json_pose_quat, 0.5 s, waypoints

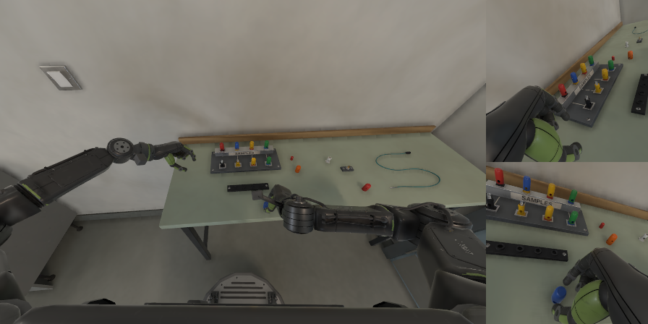R 381 -89 33, 10 29 -95, 95 -31 1, 19, tips 16 22 124, 15 68 126, 7 43 74, -9 40 66, -22 39 60. L 520 220 93, 0 -45 -89, -77 57 -29, 22, tips 15 -21 124, 15 -73 125, 6 -44 74, -10 -40 66, -21 -39 60. Base. Camera 102 2 579, 66 0 -75, 1 -100 0
{"right": {"position": [0.381, -0.089, 0.033], "rotation": [0.088, -0.801, -0.579, -0.127], "gripper": 0.019, "thumb": [0.016, 0.022, 0.124], "index": [0.015, 0.068, 0.126], "middle": [0.007, 0.043, 0.074], "ring": [-0.009, 0.040, 0.066], "little": [-0.022, 0.039, 0.060]}, "left": {"position": [0.520, 0.220, 0.093], "rotation": [0.098, 0.412, -0.881, 0.210], "gripper": 0.022, "thumb": [0.015, -0.021, 0.124], "index": [0.015, -0.073, 0.125], "middle": [0.006, -0.044, 0.074], "ring": [-0.010, -0.040, 0.066], "little": [-0.021, -0.039, 0.060]}, "base": [0.000, 0.000, 0.000]}

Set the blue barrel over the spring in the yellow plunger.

{"right": {"position": [0.381, -0.087, 0.029], "rotation": [0.085, -0.801, -0.579, -0.124], "gripper": 0.005, "thumb": [0.015, 0.030, 0.124], "index": [0.016, 0.055, 0.126], "ring": [-0.010, 0.040, 0.065], "little": [-0.021, 0.039, 0.060]}, "left": {"position": [0.519, 0.219, 0.094], "ring": [-0.010, -0.041, 0.065]}}
